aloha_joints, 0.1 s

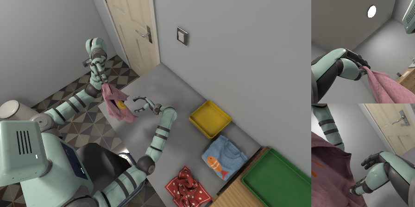R joints 69 11 -19 50 150 -106 43, 505 69 248, -87 49 -9, 49 87 0, 59, tips 12 3 105, 18 75 105, 3 75 105. L joints 80 26 9 86 151 -99 7, 435 71 541, -25 -83 -50, 15 48 -86, 0, tips 11 -43 101, 21 -45 105, 2 -48 105. Torso joints 223. Base. Camera 407 -357 983, 23 42 -88, 77 -63 -11
[1.391, 0.449, 0.152, 1.498, 2.632, -1.736, 0.129, 0.00, 0.011, -0.043, 0.101, 0.021, -0.045, 0.105, 0.002, -0.048, 0.105, 1.211, 0.187, -0.334, 0.873, 2.610, -1.851, 0.755, 0.74, 0.012, 0.003, 0.105, 0.018, 0.075, 0.105, 0.003, 0.075, 0.105, 0.223, 0.000, 0.000, 0.000]

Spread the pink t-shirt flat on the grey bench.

[1.391, 0.449, 0.152, 1.498, 2.633, -1.736, 0.129, 0.00, 0.016, -0.060, 0.092, 0.016, -0.030, 0.097, 0.004, -0.039, 0.101, 1.216, 0.182, -0.335, 0.862, 2.612, -1.855, 0.752, 0.74, 0.012, 0.004, 0.105, 0.018, 0.075, 0.105, 0.003, 0.075, 0.105, 0.223, 0.000, 0.000, 0.000]
